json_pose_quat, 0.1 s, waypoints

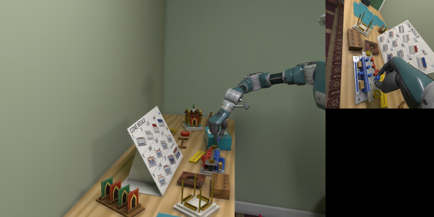R 550 -74 138, 0 0 -100, 81 59 0, 3, tips 15 33 124, 16 58 125, 6 45 64, -10 42 57, -22 41 52. Base. Camera 877 1297 617, -4 -97 -24, -100 3 3
{"arm": {"position": [0.550, -0.074, 0.138], "rotation": [0.000, 0.455, 0.890, 0.001], "gripper": 0.003, "thumb": [0.015, 0.033, 0.124], "index": [0.016, 0.058, 0.125], "middle": [0.006, 0.045, 0.064], "ring": [-0.010, 0.042, 0.057], "little": [-0.022, 0.041, 0.052]}, "base": [0.000, 0.000, 0.000]}

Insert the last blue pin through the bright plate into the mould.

{"arm": {"position": [0.549, -0.089, 0.124], "rotation": [0.000, 0.454, 0.891, -0.001], "gripper": 0.000, "thumb": [0.015, 0.039, 0.122], "index": [0.017, 0.051, 0.123], "ring": [-0.010, 0.043, 0.057], "little": [-0.021, 0.041, 0.052]}}
